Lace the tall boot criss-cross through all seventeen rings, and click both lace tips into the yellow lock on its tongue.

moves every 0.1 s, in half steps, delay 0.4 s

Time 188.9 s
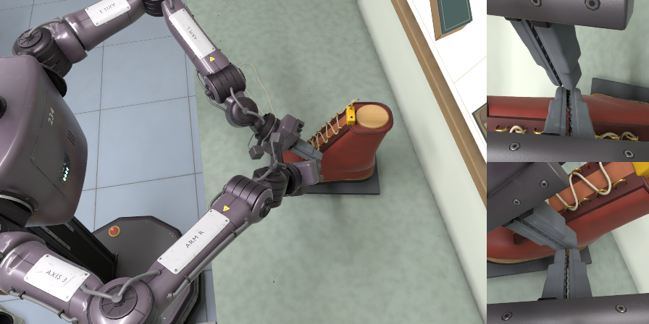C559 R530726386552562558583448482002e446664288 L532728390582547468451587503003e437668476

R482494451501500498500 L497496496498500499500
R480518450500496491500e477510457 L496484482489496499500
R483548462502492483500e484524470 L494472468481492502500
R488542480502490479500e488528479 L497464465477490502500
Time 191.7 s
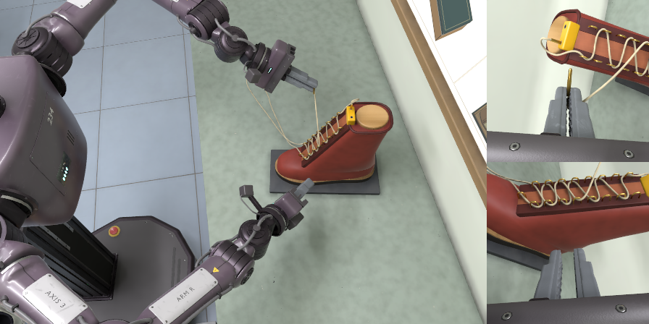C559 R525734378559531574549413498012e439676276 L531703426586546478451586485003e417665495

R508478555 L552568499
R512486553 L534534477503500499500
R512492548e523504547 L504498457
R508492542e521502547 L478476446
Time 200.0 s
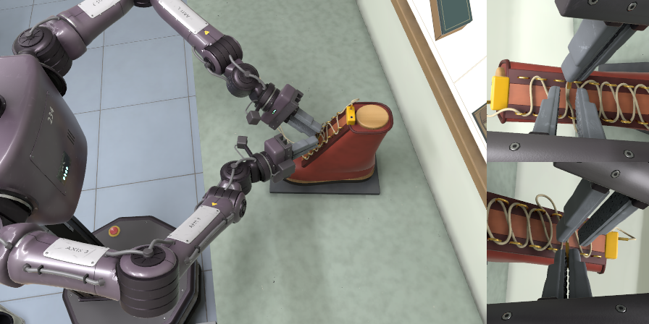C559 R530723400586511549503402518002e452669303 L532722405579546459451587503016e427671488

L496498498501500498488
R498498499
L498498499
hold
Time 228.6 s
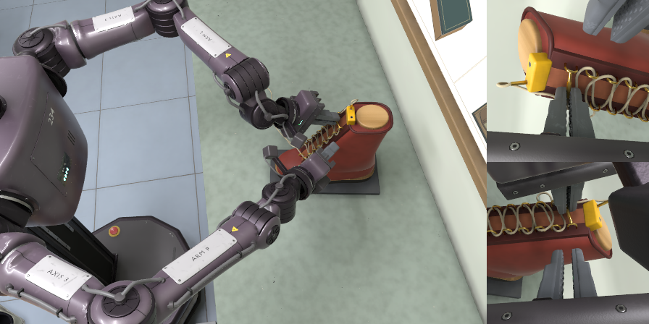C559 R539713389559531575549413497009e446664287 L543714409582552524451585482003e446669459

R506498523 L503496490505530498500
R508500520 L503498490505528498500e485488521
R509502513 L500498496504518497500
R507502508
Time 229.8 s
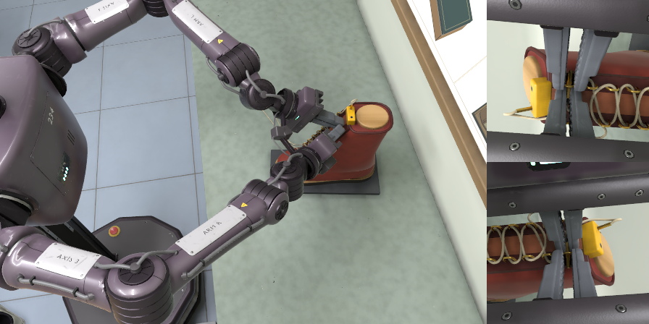C559 R543713400559531575549413497009e450665298 L545713405587548493452588503003e440665472

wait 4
R499498497
hold
hold
L498500499500500500510
L498500499500500500506
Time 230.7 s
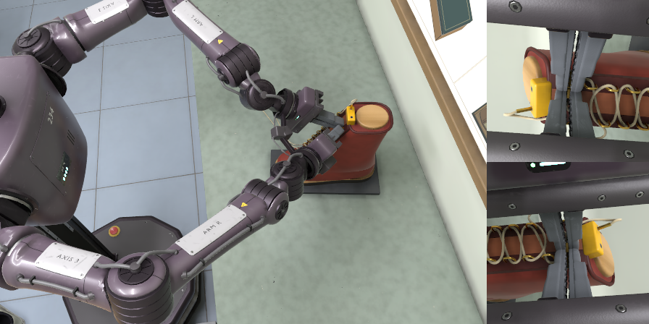C559 R543713400559531575549413498002e450665298 L545713405587548494452588503003e440665472

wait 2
R496500498
L500498500
hold
L491492500
L481488502
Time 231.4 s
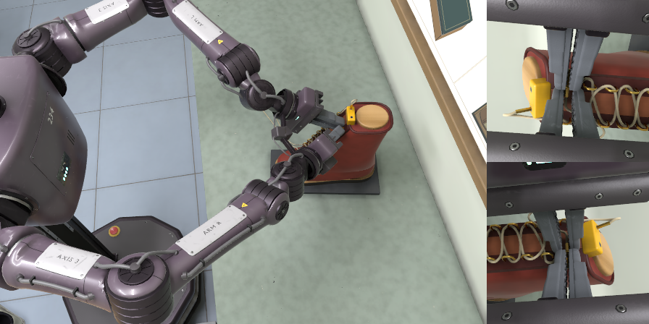C559 R543713400559531575549413498002e450665298 L545714405587548494452588503008e440665472

R496498491 L474484503500500500500
R494496481 L470482501500500500508
R496494478 L480488499
R496496480 L492494498
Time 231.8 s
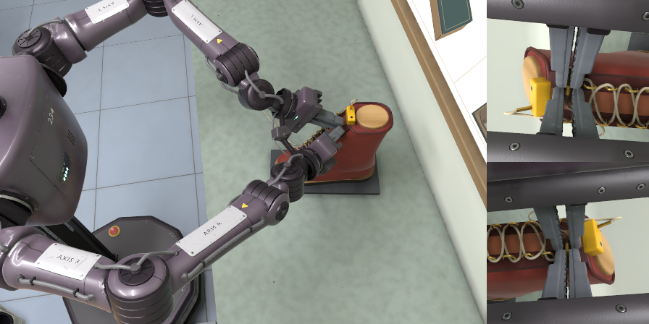C559 R543713400559531575549413497002e450666298 L544713405587548494452587503008e439665472

R498498481 L498498499499502502500
R500496482 L498498499497504501500
R497496483 L497498501498506499500
R496496480e499496497 L496498500498506499500
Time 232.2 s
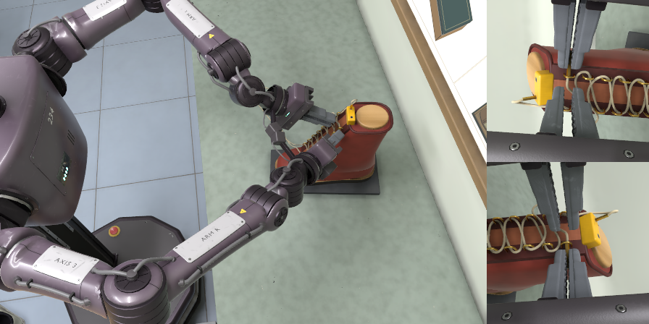C559 R543712396559531575549413498002e449665295 L539710405587548494452588502008e438664475

R495494479 L496496500496506500500
R496492480 L496496498494508499500
R496492485499506511500 L496498498494510499500
R495490488500512522500 L496498498495512502500
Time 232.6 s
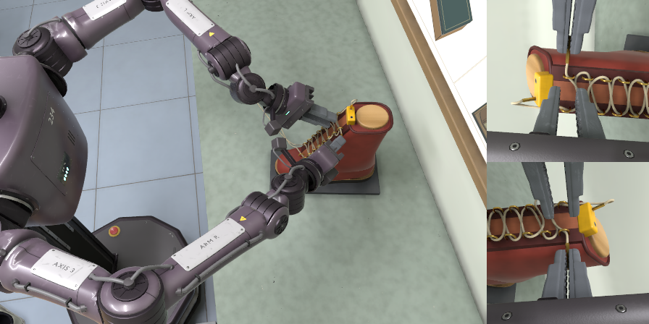C559 R543712392559531575549413497002e448665292 L540710405587549490451587503016e437664476

R493488492498514526500 L496496491493514501500
R492490494497514528500 L496492485491514500500
R492488494499514529500 L498490472493512501500e506496492
R493490492499514529500 L501486462496510500500
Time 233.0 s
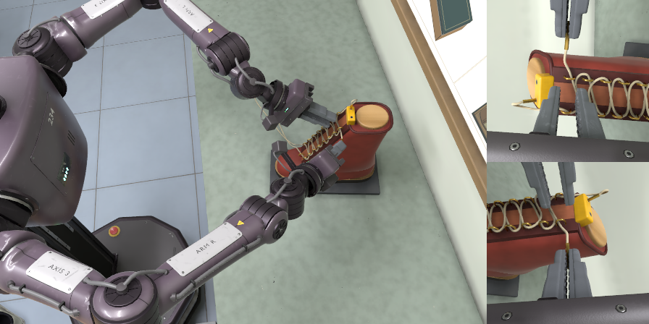C559 R543711389559534573554416496002e447663290 L539710405586548482451587503016e435665479

R494490490497514528500 L501486458496506498500
R493492492497512528500 L502490461498504499500
R495490493498512526500 L502492465
R494490495497512523500 L501496471
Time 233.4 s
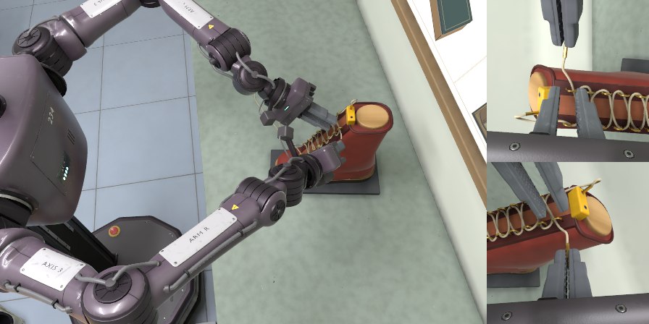C559 R542709387558546567568427491002e446658290 L539709402584548472451587502016e433665481

L499500484
R496496500500502504500
L496498498
hold
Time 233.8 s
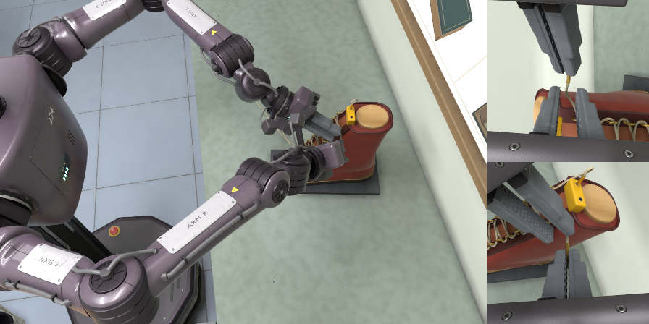C559 R541707385553560560582445483002e447654294 L540707392583547469452587503016e437664476

hold
hold
L505502498500500500496
L513504496
L512504495
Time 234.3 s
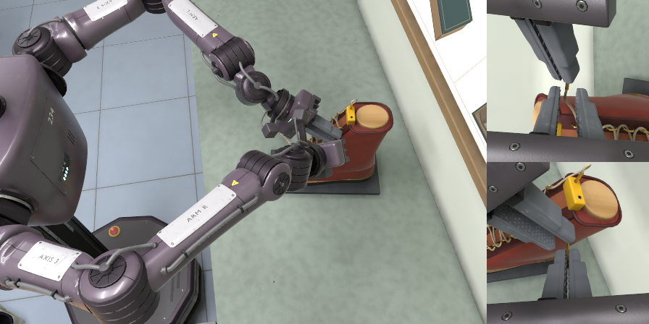C559 R541707385552563558584448481002e447652295 L540707391583547469452587503016e438665475

L506502496
R496498498 L503500499
hold
hold
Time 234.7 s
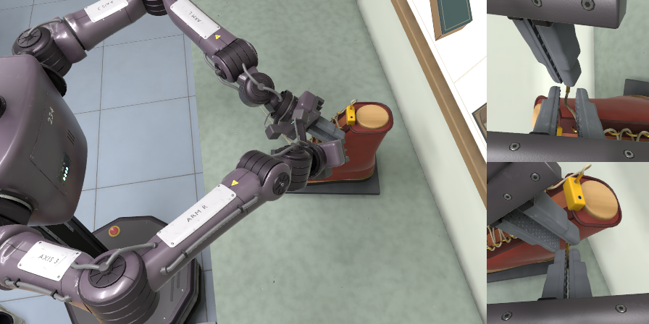C559 R540707385552563558583448482002e447652295 L542708390583547469452587503016e439665473

L496498498500500500488
hold
hold
hold
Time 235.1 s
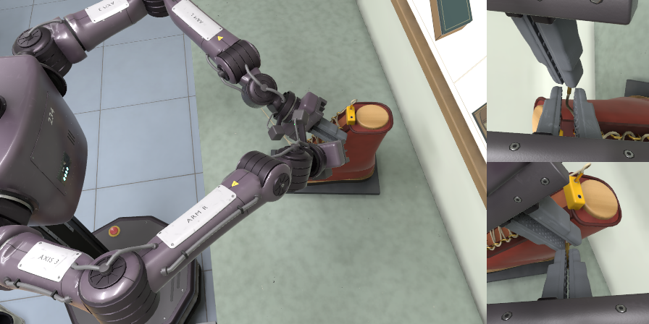C559 R540707385552563558583448482002e447652295 L544708390583547469451587503012e439665472

hold
hold
hold
L496498498
hold
hold
R497498501500500500510
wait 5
R501502498
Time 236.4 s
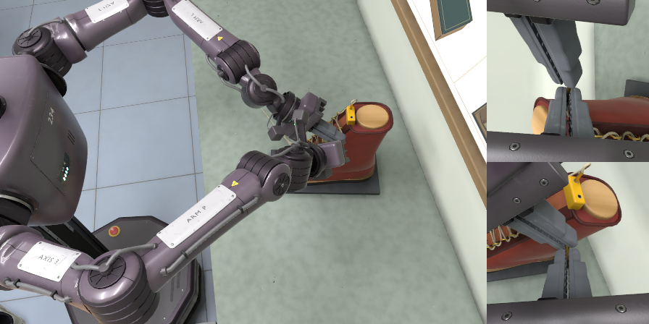C559 R540707385552563558584448482002e447652295 L543708390583547469451587503003e439665472

R503508499
R504510500e505506512
R504508500503500499500e505504512
Re504504509
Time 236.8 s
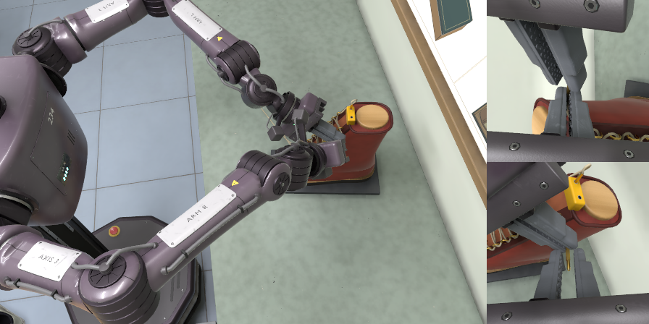C559 R540707385552563558584448482012e447652295 L543708390583547469451587503003e439665472

hold
hold
R498498499500500500488
hold
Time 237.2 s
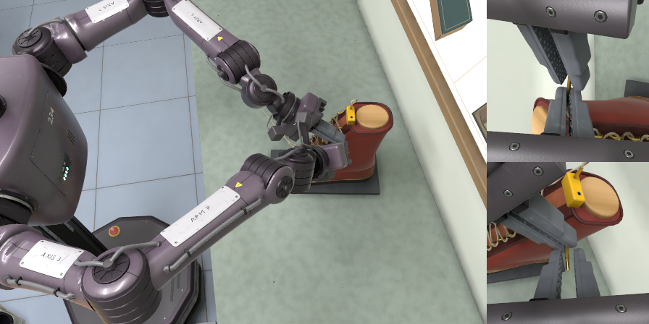C559 R542709385552562559583448481012e447653296 L543708390583547469451587503003e439665472

hold
hold
hold
R496498498
hold
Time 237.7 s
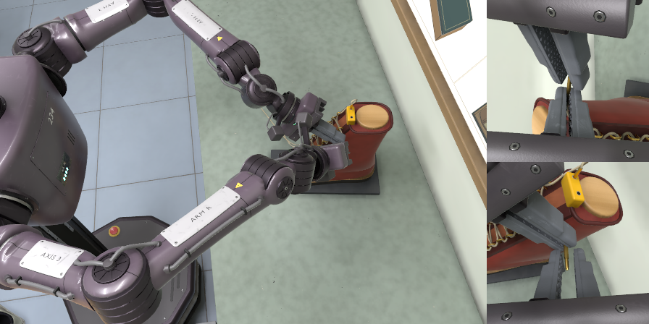C559 R542709385552562559583448481012e447653296 L543708390583547469451587503003e439665472

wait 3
L497498501500500500510
L497498501500500500509
hold
hold
L494496499
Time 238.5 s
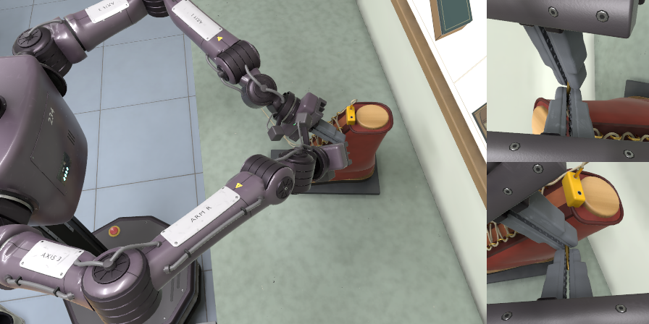C559 R542709385552562559584448481003e447653296 L543708390583547469451587503003e439665472

R494496495498500499500 L479488505
R492492489 L459484515501500503500e485490521
R494490486498500499500 L439506528504496506500e482490527
R494492486498498499500 L428536536506492510495e478502529
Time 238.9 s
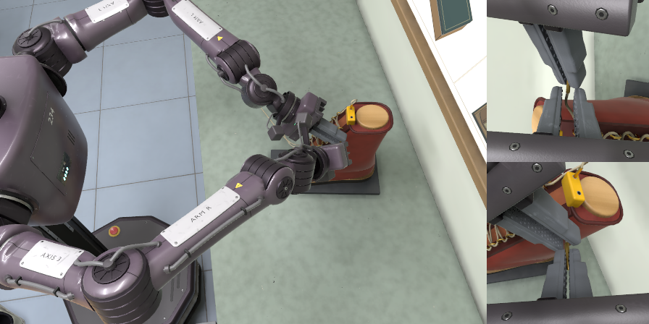C559 R542709385552562559583448481003e447653296 L543708390583547469451587503012e439665472

R496494487 L432562537509490513500e485510521
R496494485498500499500 L439578537512488515500e493512510
R497494483 L447588534512486517500
R497492483498500499500 L453592535512486517500
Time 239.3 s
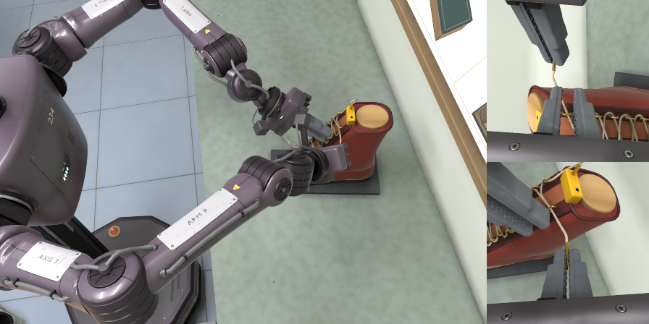C559 R541708383552562558583447482003e446652294 L533709394582550471448586504005e436663478

R495490484498498499500 L461594532511488514500
R495490484497498496500 L470596529511490514500e511524488
R495492484 L478588525509490513500
R496492482498500499500 L487570518504492509500
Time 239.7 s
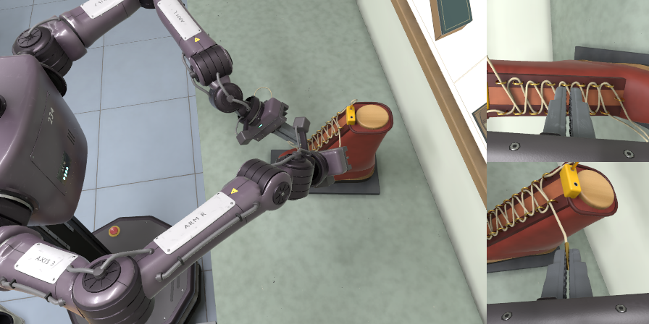C559 R541707380552563558583447483003e445651293 L521727403577562483438579505003e433666481

R496492482496498498500 L490550506503496504500
R495492484 L495530502
R493490483496498498500 L498518499
R493490483496498496500 L496512498
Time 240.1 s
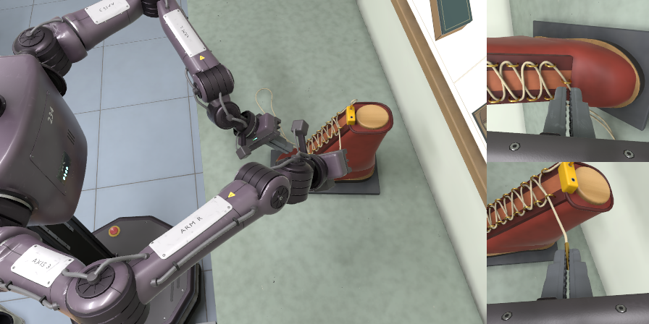C559 R541705377552563557582445485003e444650291 L515747409571570494430572505003e434672480

R496490482 L496508498
R496490482496500498500 L498506499
R494490486495498497500
R496490485496498496500 L498500499
